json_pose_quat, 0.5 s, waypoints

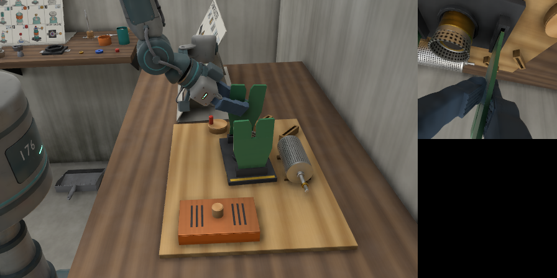R 661 82 968, 77 13 -62, -7 99 12, 4. Base. Camera 569 -651 1362, 1 84 -55, 100 -3 -4
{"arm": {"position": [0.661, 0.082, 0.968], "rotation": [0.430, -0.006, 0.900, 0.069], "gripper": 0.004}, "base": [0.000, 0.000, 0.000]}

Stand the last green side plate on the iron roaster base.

{"arm": {"position": [0.661, 0.085, 0.965], "rotation": [0.428, -0.016, 0.902, 0.048], "gripper": 0.000}, "base": [0.001, 0.000, 0.000]}
